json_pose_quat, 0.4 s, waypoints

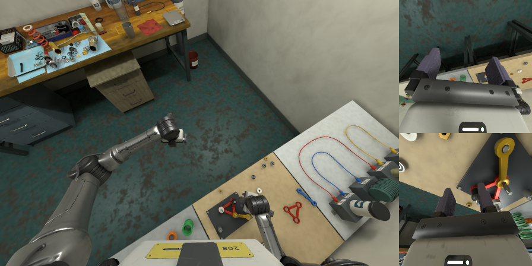R 132 -257 90, 0 0 -100, -96 29 0, 48. L 432 121 266, 0 0 -100, 0 -100 0, 94. Base. Camera 216 -1 927, 37 0 -93, -1 -100 0
{"right": {"position": [0.132, -0.257, 0.090], "rotation": [0.001, -0.595, 0.804, 0.001], "gripper": 0.048}, "left": {"position": [0.432, 0.121, 0.266], "rotation": [0.000, 1.000, 0.000, 0.000], "gripper": 0.094}, "base": [0.000, 0.000, 0.000]}

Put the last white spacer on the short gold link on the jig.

{"right": {"position": [0.180, -0.378, 0.058], "rotation": [0.003, -0.492, 0.870, 0.000]}}
